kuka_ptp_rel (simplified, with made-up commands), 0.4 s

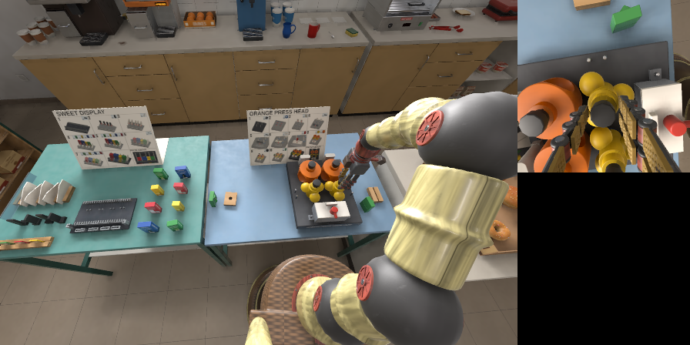R joints 18 6 35 100 1 39 -109, 504 -153 168, 0 1 -100, -100 -1 0, 45. Torso joints 249. Base. Camera 46 194 926, 53 3 -84, 6 -100 0

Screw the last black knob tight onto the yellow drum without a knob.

PTP_REL {A1 0.05, A2 -0.15, A3 0.07, A4 0.14, A5 0.15, A6 -0.28, A7 -0.66}
GRIP(24.7)
